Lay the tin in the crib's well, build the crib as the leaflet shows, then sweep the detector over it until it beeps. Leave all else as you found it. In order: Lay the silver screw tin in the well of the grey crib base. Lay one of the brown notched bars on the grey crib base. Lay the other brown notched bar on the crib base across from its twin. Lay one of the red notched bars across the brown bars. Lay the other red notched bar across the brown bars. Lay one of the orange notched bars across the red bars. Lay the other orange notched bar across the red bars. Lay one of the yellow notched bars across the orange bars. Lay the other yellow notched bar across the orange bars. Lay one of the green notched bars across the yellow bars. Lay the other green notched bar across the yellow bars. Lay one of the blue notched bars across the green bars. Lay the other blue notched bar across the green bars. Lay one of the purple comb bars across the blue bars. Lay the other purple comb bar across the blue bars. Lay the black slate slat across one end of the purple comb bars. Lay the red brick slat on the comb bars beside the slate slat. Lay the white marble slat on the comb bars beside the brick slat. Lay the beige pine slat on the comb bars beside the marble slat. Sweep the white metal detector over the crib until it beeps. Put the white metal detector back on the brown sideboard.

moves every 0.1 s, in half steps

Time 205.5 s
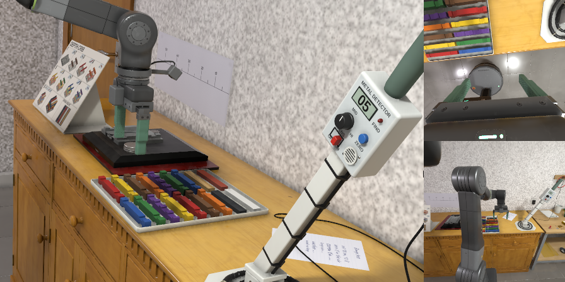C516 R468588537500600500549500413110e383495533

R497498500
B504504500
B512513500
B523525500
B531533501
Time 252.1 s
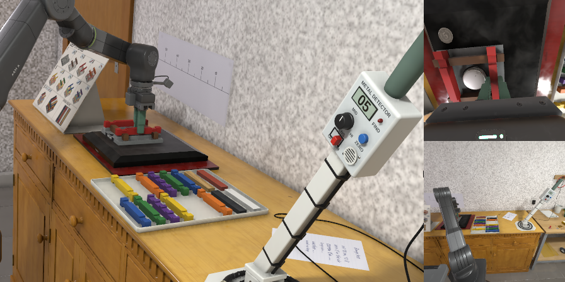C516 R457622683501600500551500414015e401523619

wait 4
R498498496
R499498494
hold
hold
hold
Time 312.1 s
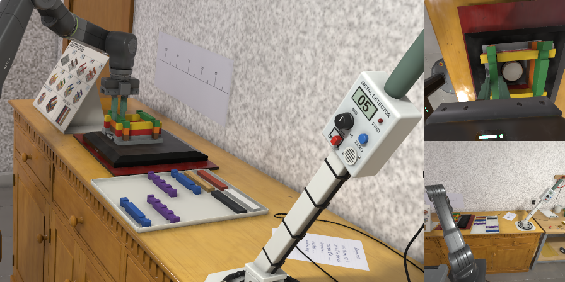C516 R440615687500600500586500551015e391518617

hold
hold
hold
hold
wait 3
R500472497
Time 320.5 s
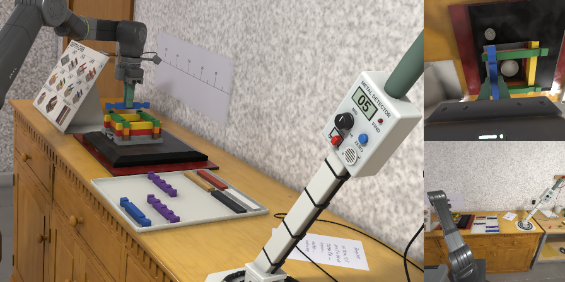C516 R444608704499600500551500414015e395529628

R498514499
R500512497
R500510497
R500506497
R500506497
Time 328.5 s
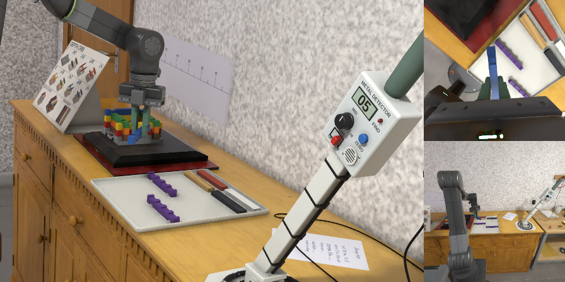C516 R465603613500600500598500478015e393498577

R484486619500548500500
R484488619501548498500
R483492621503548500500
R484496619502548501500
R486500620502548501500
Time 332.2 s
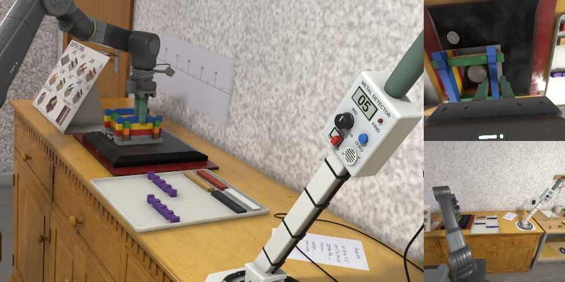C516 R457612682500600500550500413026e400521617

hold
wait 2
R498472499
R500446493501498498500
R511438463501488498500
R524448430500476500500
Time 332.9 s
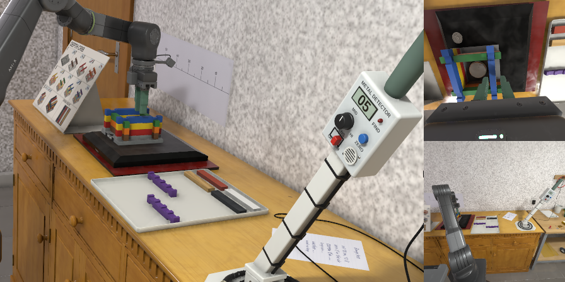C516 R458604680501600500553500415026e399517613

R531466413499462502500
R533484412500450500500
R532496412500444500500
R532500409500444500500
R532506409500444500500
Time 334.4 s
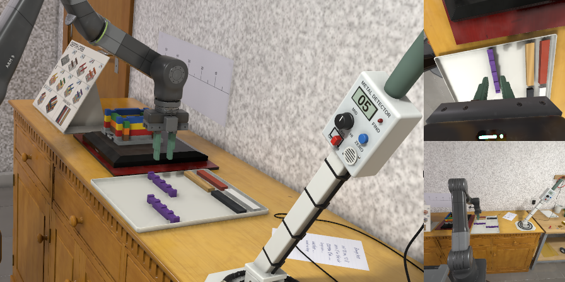C516 R482622616500600500589500546026e412509587

R503548487498488499500
R500522497
R498506499
hold
hold
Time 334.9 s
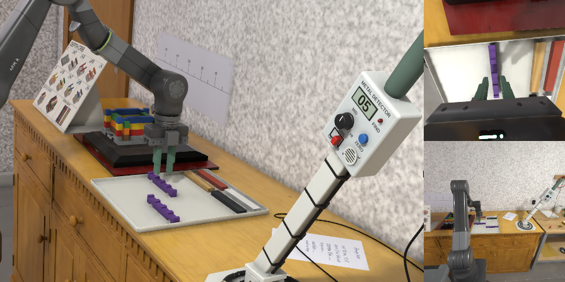C516 R482629614500600500586500551026e415512588

hold
hold
R497498500
R498498503
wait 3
R500510497
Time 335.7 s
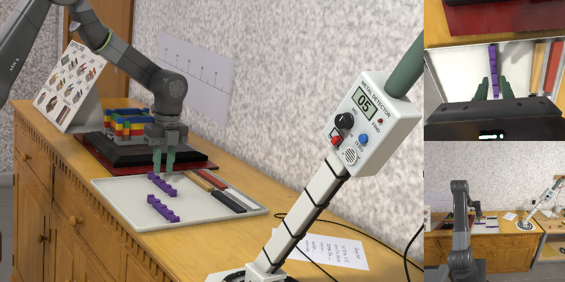C516 R482629614500600500586500551026e415512588

R498522496
R497532498
R498534499
R500528500
R500518500500500500484
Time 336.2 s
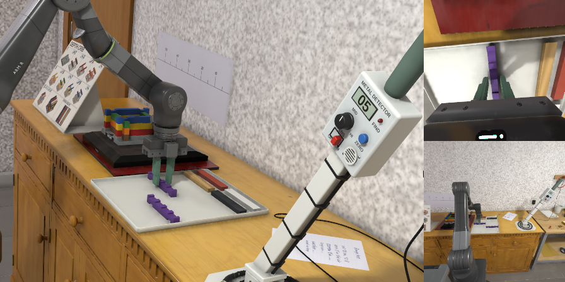C516 R482637614500600500586500551026e419515591

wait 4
R498500499
hold
R498500499500500500493
hold
hold
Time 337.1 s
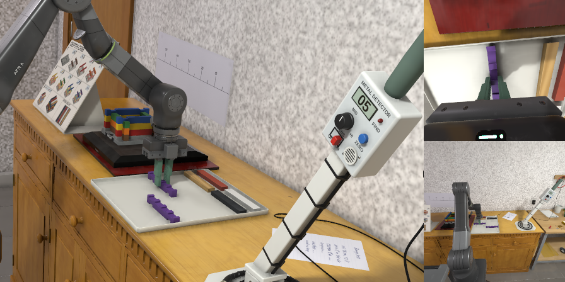C516 R482638614500600500586500551015e419515591

R498476499
R497450500
R496418509
R492402524
R485402549
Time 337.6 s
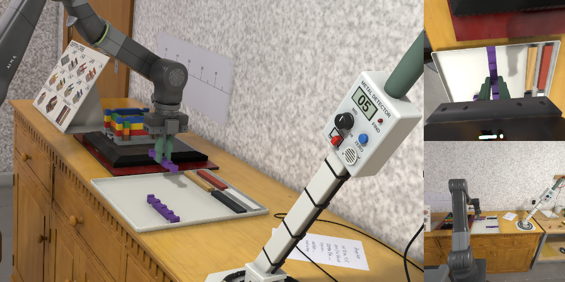C516 R481619618500600500586500551015e412509587

R481414571
R477428589
R475442599
R473454605
R471462607
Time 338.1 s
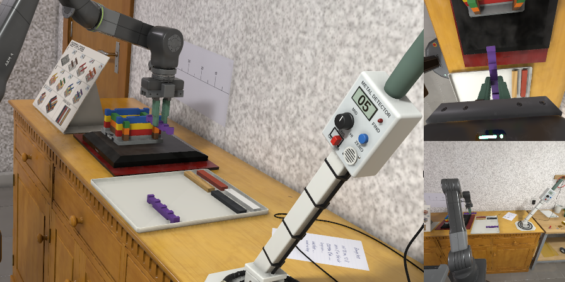C516 R475603644500600499586500551015e405509594

R472468609
R472476609
R470482611
R472488612
R472496612
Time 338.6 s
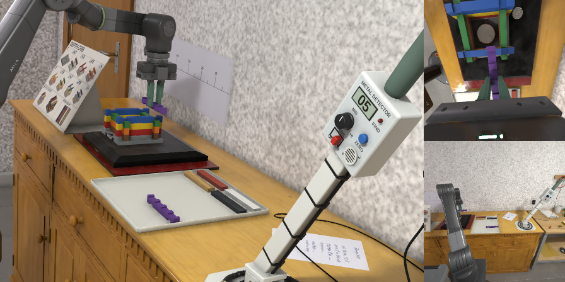C516 R467598675500600499586500551015e403517610

R470504611
R471514604
R475524592
R485528559
R494526528
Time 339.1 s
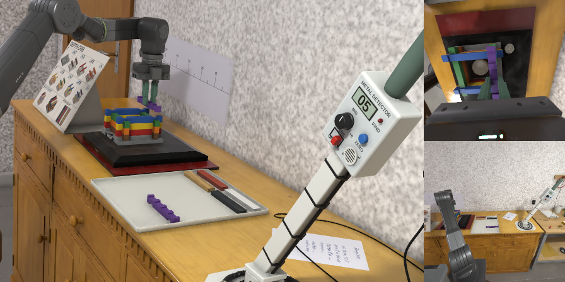C516 R461603699500600499586500551015e404532627

R497512508
hold
hold
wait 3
R501498496
R499498494
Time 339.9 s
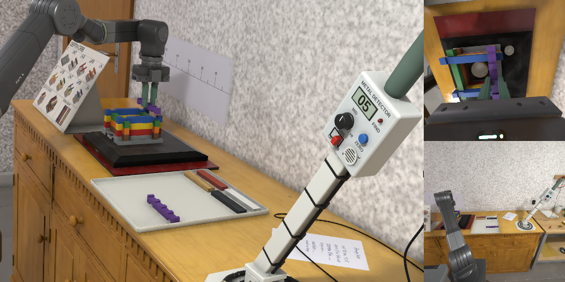C516 R461605700500600499586500551015e404534628

R499498494
hold
hold
R500506497
R500512497
R500514497
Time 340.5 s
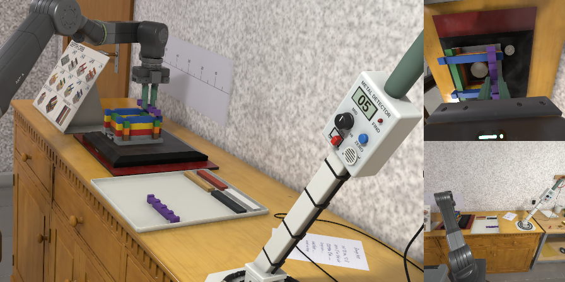C516 R461606699500600499586500551015e404534628

R500510497
R500508497
R500508497
R500506497
R498504496
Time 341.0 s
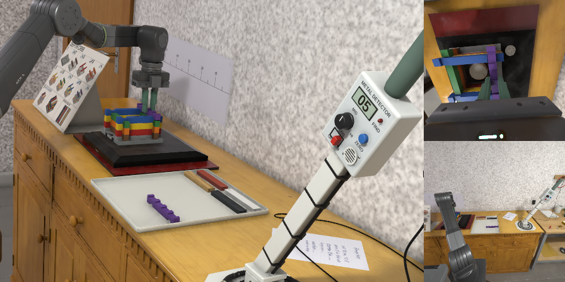C516 R461609699500600500586500551015e404534628

hold
hold
hold
R500498497500500500511
hold
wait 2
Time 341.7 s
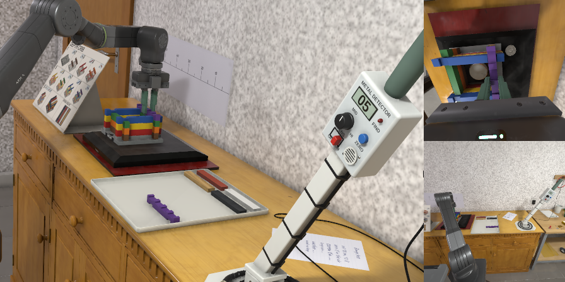C516 R461610699500600499586500551017e404534628

hold
hold
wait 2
R498472499
R500446490
R507440455
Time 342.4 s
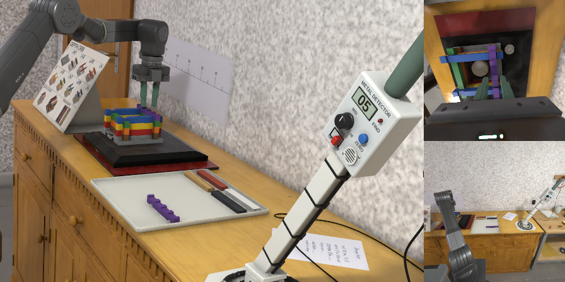C516 R462603698500600499586500551026e404533627

R516452414
R522466386
R525482375
R524492373
R524496373
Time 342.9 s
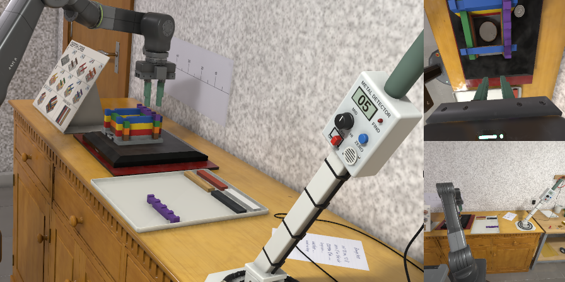C516 R468597666500600500586500551026e402515607

R523498371
R523502371
R523506371
R525508373
R525510373
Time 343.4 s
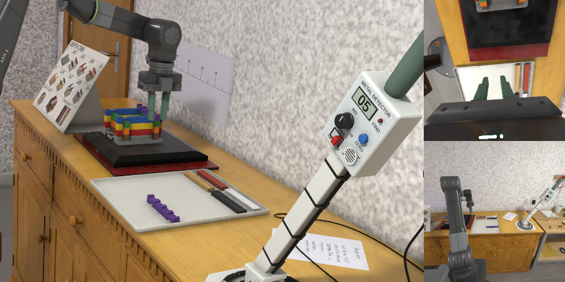C516 R475599632500600500586500551026e401505589

R525514373
R523520374
R523524374
R524530377
R522536379
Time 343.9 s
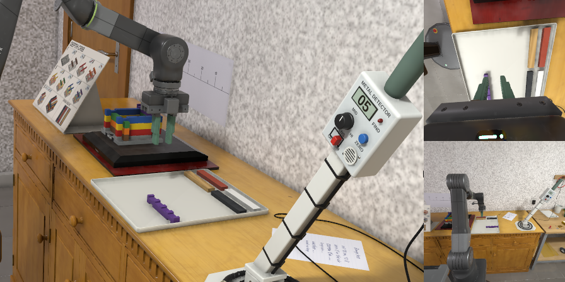C516 R482606597500600500586500551026e403502575

R522546383
R521556390
R516572407500500500500
R513582427
R508570456
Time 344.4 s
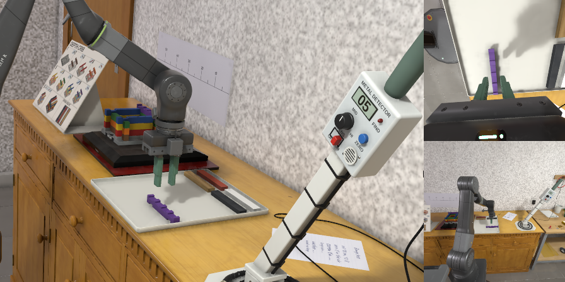C516 R486624572499600501586500551026e414506568

R502548481
R498522496
hold
hold
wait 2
R498500503
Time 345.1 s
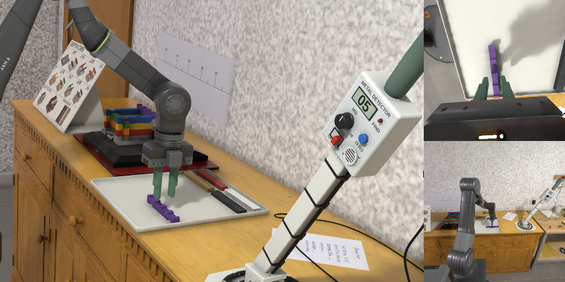C516 R487629571500600500586500551026e418508568

R496500505
hold
hold
hold
R498510499
R498522499
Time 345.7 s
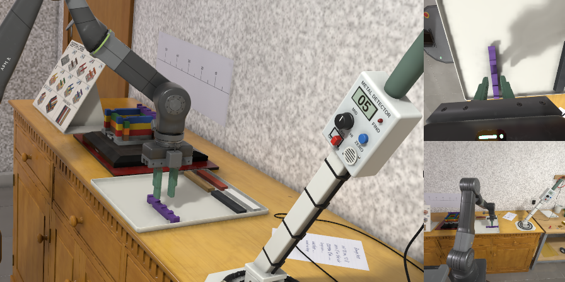C516 R487630572500600500586500551026e419508569

R498532499
R497532500
R497526500
R497518500501500498484
hold
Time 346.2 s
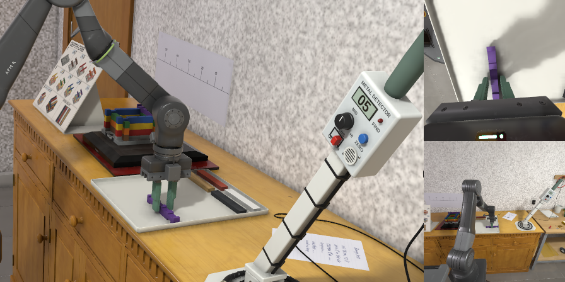C516 R487637572500600500586500551026e423511570

hold
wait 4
R498500499500500500493
hold
hold
R497476500
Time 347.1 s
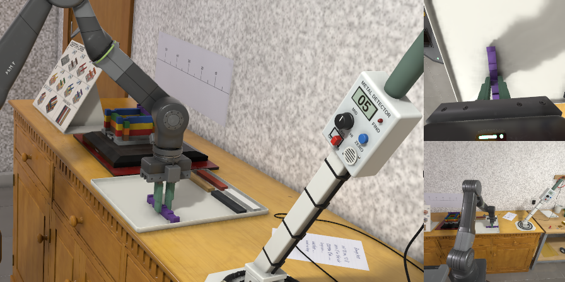C516 R487638571500600501586500551015e423511570

R498448503
R491418516
R484402533
R474406561
R464422583
